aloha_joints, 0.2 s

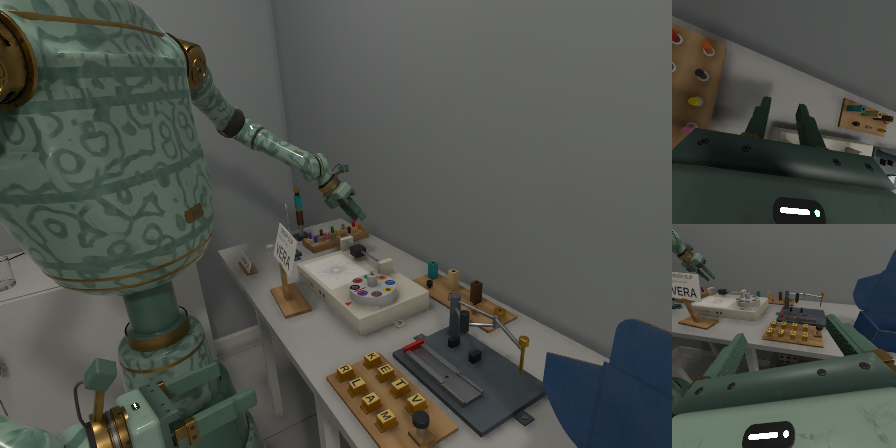R joints -28 25 6 91 147 -67 66, 298 -256 175, 65 76 -8, 75 -61 25, 110. L joints -18 61 -11 94 39 -38 -95, 371 526 127, 56 16 -81, 63 -72 29, 36. Torso joints 517. Base. Camera 543 -630 543, -19 92 -35, 98 18 -8
[-0.315, 1.061, -0.191, 1.638, 0.682, -0.670, -1.666, 0.33, -0.484, 0.430, 0.112, 1.591, 2.572, -1.167, 1.157, 1.00, 0.517, 0.000, 0.000, 0.000]

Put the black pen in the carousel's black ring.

[-0.357, 0.982, -0.109, 1.594, 0.507, -0.770, -1.548, 0.33, -0.483, 0.430, 0.111, 1.591, 2.572, -1.167, 1.157, 1.00, 0.517, 0.000, 0.000, 0.000]
